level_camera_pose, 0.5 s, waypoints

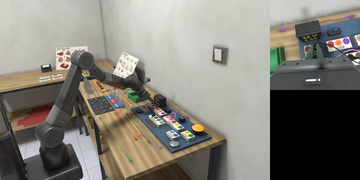R 84 613 1272, 60 78 18, 28 0 -96, 9. Base. Camera 1483, -2 38 92, 100 6 0
R521653568560578518528500404009 B500500500

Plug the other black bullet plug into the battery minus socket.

R521657568560578518528500404000
